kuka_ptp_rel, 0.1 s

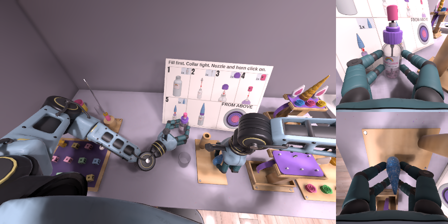R joints 107 43 -121 131 -94 67 -108, 335 -127 61, 0 0 -100, 97 23 0, 23, tips 18 -17 131, 19 22 131, -19 6 127, -19 -6 127. L joints 62 43 -123 120 -53 -69 -152, 443 51 47, 89 -44 -12, -44 -90 0, 35, tips 19 26 130, 19 -25 130, -19 -25 130, -19 26 130. Torso joints 625. Base. Head 17 52. Camera 124 22 558, 59 18 -79, 29 -96 0

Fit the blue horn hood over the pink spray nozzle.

R: PTP_REL {A1 0.88, A2 -2.59, A3 3.05, A4 -2.69, A5 4.11, A6 1.80, A7 0.10}
R: GRIP(7.6)
L: GRIP(20.3)
